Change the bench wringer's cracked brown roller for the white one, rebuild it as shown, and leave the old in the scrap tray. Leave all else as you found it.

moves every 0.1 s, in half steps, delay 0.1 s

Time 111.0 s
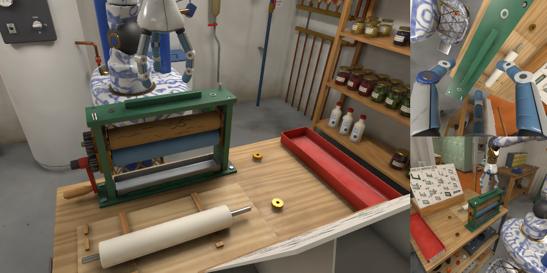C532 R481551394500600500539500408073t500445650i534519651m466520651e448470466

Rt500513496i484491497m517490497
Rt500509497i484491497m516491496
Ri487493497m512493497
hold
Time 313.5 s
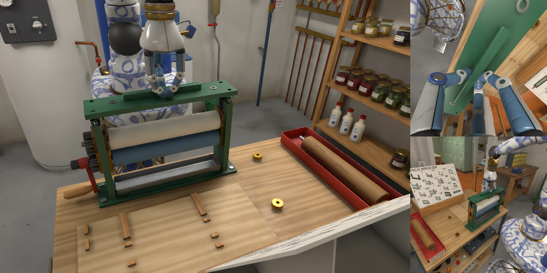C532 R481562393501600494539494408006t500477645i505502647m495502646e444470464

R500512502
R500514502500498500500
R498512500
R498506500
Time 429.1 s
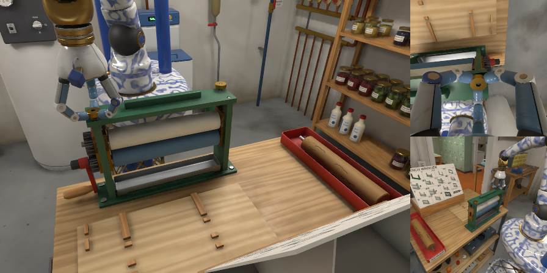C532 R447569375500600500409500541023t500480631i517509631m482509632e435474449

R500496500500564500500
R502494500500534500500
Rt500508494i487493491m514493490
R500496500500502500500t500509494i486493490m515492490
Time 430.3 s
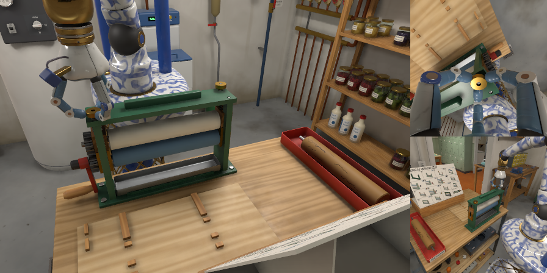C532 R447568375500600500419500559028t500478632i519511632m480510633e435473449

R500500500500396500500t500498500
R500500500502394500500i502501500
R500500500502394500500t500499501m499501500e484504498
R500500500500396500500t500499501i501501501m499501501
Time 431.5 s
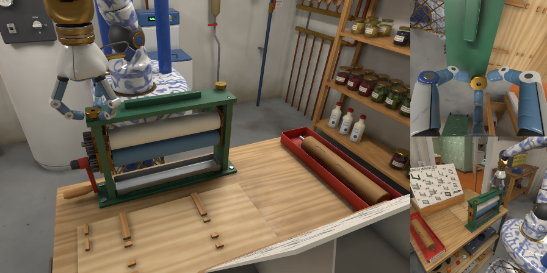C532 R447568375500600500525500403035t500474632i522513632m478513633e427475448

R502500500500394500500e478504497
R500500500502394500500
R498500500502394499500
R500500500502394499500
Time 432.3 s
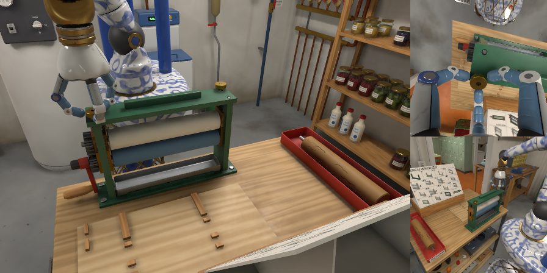C532 R447568375500600500596500528035t500474632i522513632m478513633e415479445

R500500500500394498500e457522489
R500500502500394498500
R500500500500396500500
R500502500502398500500
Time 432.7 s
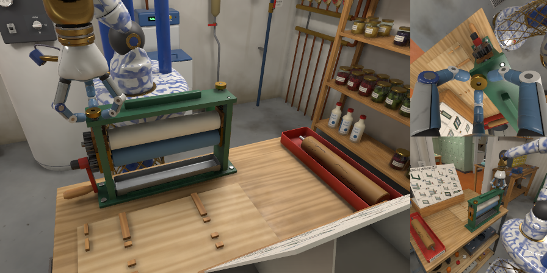C532 R447568375500600500546500589035t500474632i522513632m478513633e406484442

R500502500502414500500
R500500500500438500500
R500500500500466500500
R500500500
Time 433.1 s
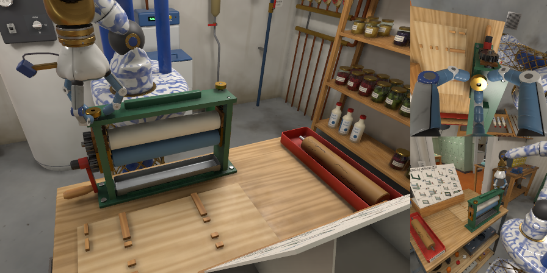C532 R447568375499600500494500600035t500474632i522513632m478513633e402487440

hold
hold
Rt500505500i496498500m504498500
R500500500500504500500
R500500500500512500500t500505500i496498500m505498500
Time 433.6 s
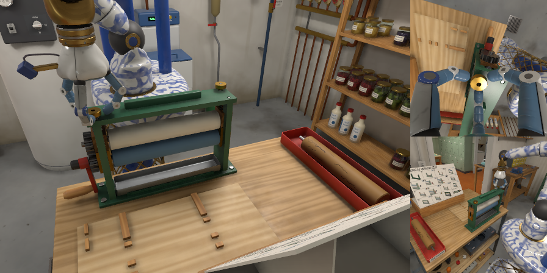C532 R447568375500600500490500599031t500477632i521512632m479512633e401488440

R500498500500524500500t500503500i496497500m505497500e503496503
R500498500500548500500t500500499i497498498m503498498
R500500500498570500500t500505496i490495493m509494493
R500500500498588500500t500510493i484492489m515491488
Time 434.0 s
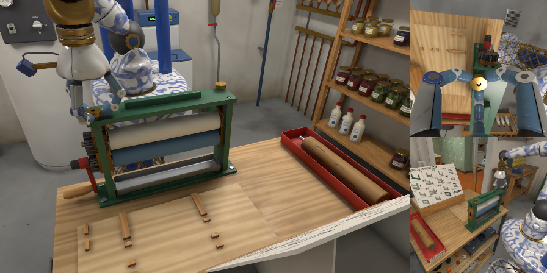C532 R447568375500600500510500600026t500479633i519510633m482511633e403487441

R500498500500598500500t500511493i483491488m516490488
R500496500500600502500
R500496500498602501500
R500496500498602500500
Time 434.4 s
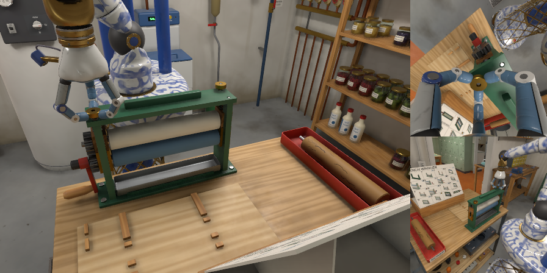C532 R447569375499600500578500562023t500480631i517509631m483509631e414479445

R500496500500602500500e531486508
R500496500500602500500
R500496500500602502500
R500496500498600501500
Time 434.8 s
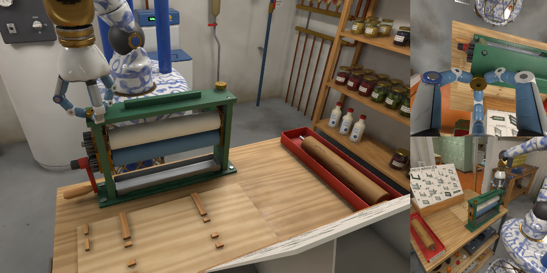C532 R447569375500600500600500499023t500480631i517509631m483509631e419477446

R500496500498600500500
R500496500500602500500
R500496500500602500500e516496504
R500496500498602500500
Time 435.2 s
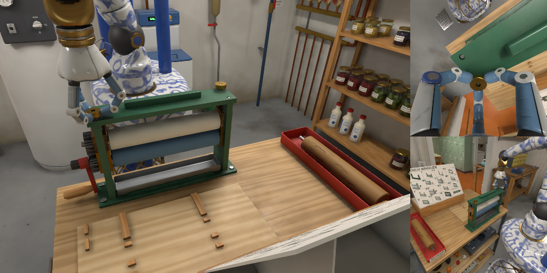C532 R447569375500600500571500430023t500480631i517509631m483509632e425475447

R500496500498602501500
R500496500500602502500
R500496500500602500500
R500496500498602500500
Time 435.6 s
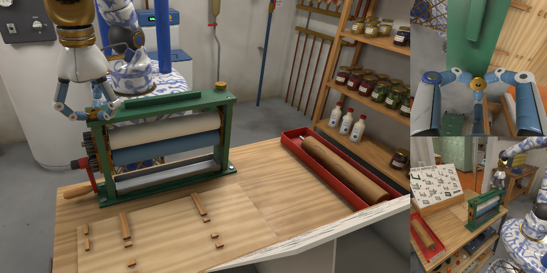C532 R447569375499600500502500400023t500480631i517509631m483509632e429475448

R500496500498602500500i486492490
R500496500500602500500
R500496500500602500500e506498501
R500494500500602502500
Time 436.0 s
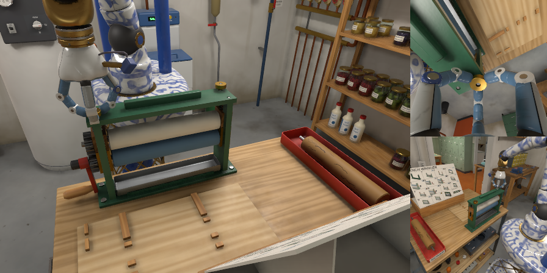C532 R447569375500600500431500427023t500480631i517509631m483509632e432474448

R500496500500602502500
R502496500498602501500
R502494500498602500500
R500496500500602500500
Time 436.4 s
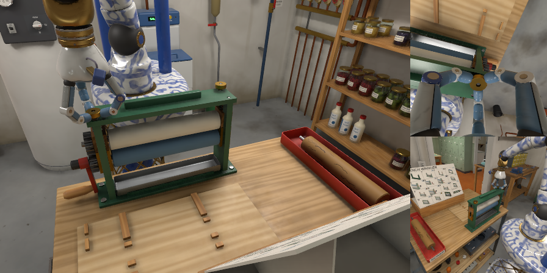C532 R447569375500600500400500496023t500480631i517510631m483509632e434474449

R500496500500598500500
R500494500500584502500
R500494500500564502500
R500496500500534500500
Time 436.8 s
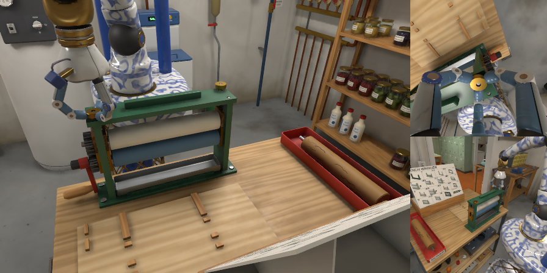C532 R447569375500600500422500562023t500480631i517510631m483509632e436474449

R500496500500510500500
hold
hold
Rt500508496i489493493m512493492
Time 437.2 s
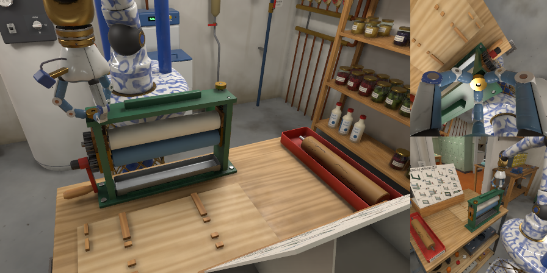C532 R447569375500600500432500574023t500480631i517510631m483509632e437473449

R500494498500494500500t500503499i496497498m505497498
R500494498500476500500t500499500i501500500m500501500
R500496500500454500500t500499499i501500499m500501499e489500501
R500498500500426500500t500498499i501500499m499501499
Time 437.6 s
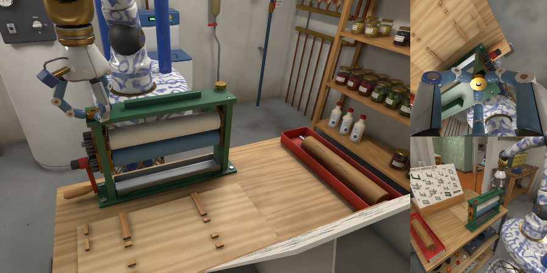C532 R447569375500600500420500560027t500479632i518511632m481510633e436473449

R500500500500406500500t500497500i501500499m499501499
R502500500502396500500t500496500i503501500m498502499
R500500500502394500500
R500500500502394499500t500499500i502501500m498501500
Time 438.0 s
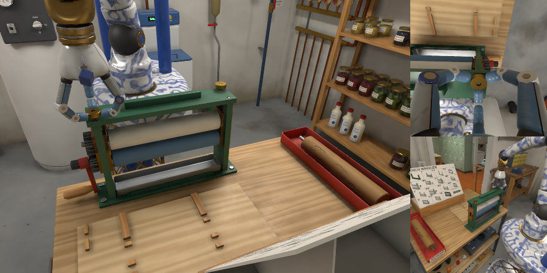C532 R447568375499600500400499499032t500475631i520511632m479512632e435474449

R500500502502394499500i501501500
R500500502500394500500t500500501e484502500
R500500500500396500500i501501501
R498500500502396499500m500501501
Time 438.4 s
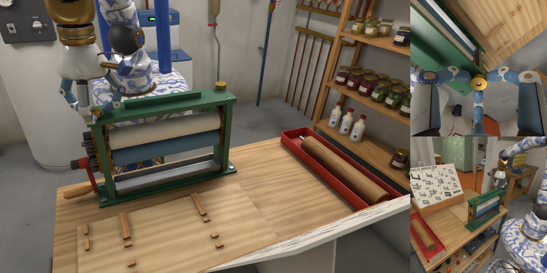C532 R447569375499600500431499427034t500475632i522512632m478512632e432474449

R500500500502394499500
R500500500500394500500
R500500500500394500500
R500500500502396500500e479504495
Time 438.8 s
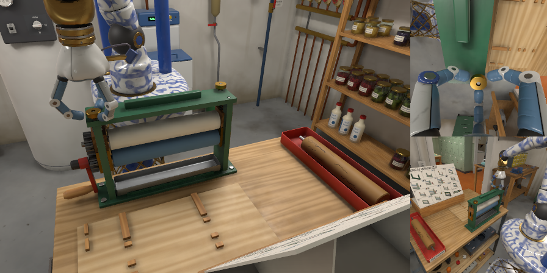C532 R447569375500600500514500401035t500474632i522513633m478513633e429474448

R500500500502396500500
R500500500500394498500
R500500500500394498500
R500500500502394500500e475510494
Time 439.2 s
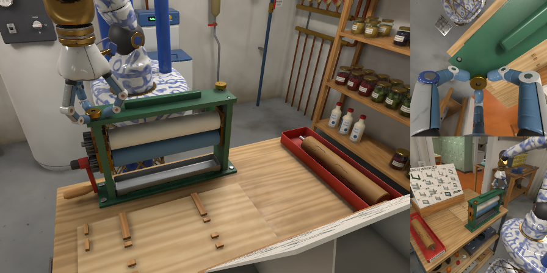C532 R447569375500600500575500433035t500474632i522513633m478513633e425475448

R500500500502394500500
R500500500500396500500
R500500500500396500500e467512492
R500500500502394500500
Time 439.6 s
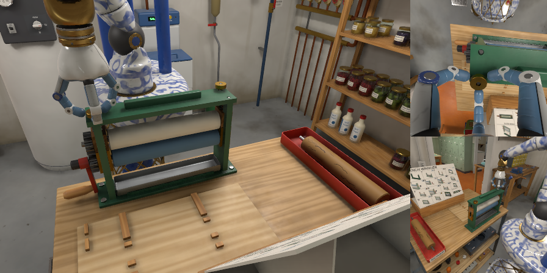C532 R447569375500600500600500507035t500474632i522513633m478513633e420477447

R498500500502394499500
R500500500502394499500
R500500500500396500500
R500502500500396500500e454526485
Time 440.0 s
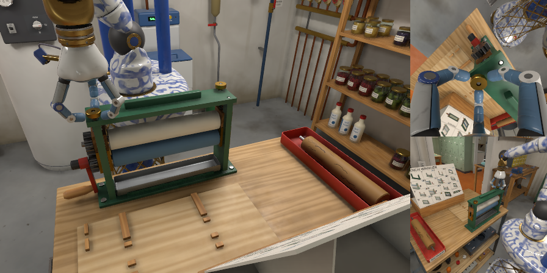C532 R447568375500600500564500577035t500474632i522513633m478513633e412481444

R500502500502398500500
R500500500500414498500
R502500500500436498500
R500500502500466500500
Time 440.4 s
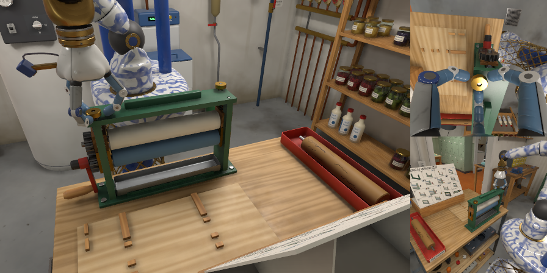C532 R447569375500600500500500600035t500474632i522513633m478513633e403486441

hold
hold
Rt500503500i497498500m503498500
R500500500500502500500t500505500i495497500m505497500
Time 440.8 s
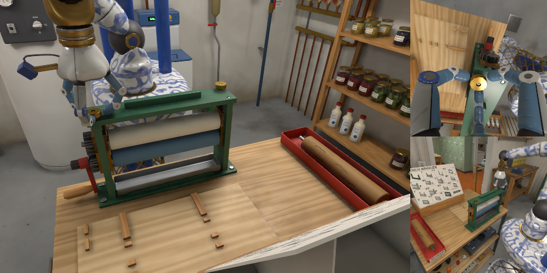C532 R447569375500600500491500600035t500475632i522513633m478513633e401488440

R500500500500512500500
R500500500500526500500t500503501i495497500m505497500
R500498500500548500500t500500499i496498498m504498498
R500498500500570500500t500505496i490495493m510493493
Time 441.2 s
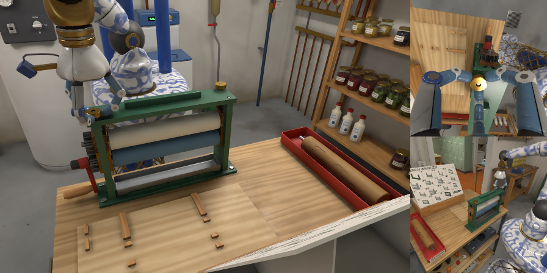C532 R447569375500600500511500599026t500478633i519510634m482511634e403486441

R500500500500588502500t500511492i484492487m515490487
R500498498500596502500t500511493i483491487m516489487
R500496498498600500500i484492489
R500496498498602500500e536482513
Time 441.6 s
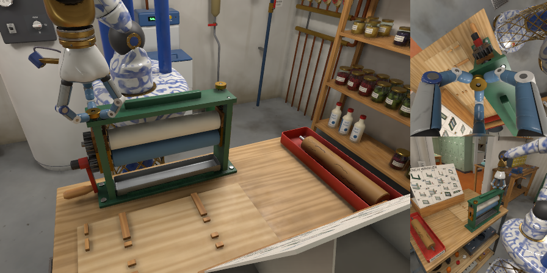C532 R447569375500600500573500568023t500480631i517508631m484511631e412480444

R500496500500602502500i483493489m514489489
R500496500500602502500
R500496500498602500500
R498496500498602500500
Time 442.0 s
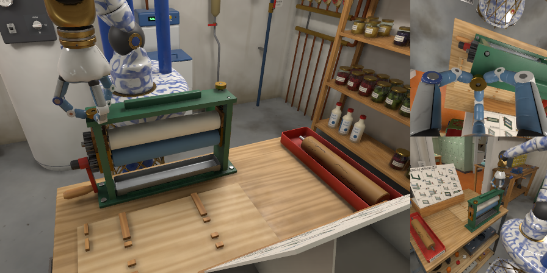C532 R447569375499600500600501508023t500480631i517509631m484510632e418478446

R498496500500600500500
R500496500500600500500e518494502
R500496500500602500500
R500496500500602500500
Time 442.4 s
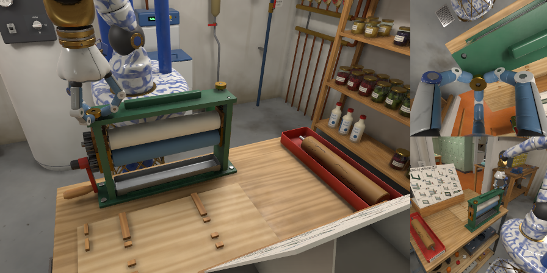C532 R447569375500600500570500429023t500480631i517509631m484510632e425476447

R500496500498602501500
R498496500498602501500
R500494502500602500500
R500496502500602500500
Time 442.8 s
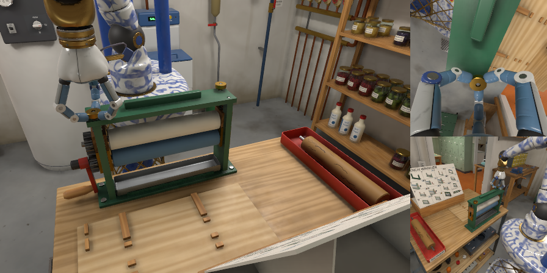C532 R447569375500600500510500401023t500480631i517509631m483510632e428475448

R500496502498602500500
R500494502498600501500e507498504
R500496500500600500500
R500496500500602500500
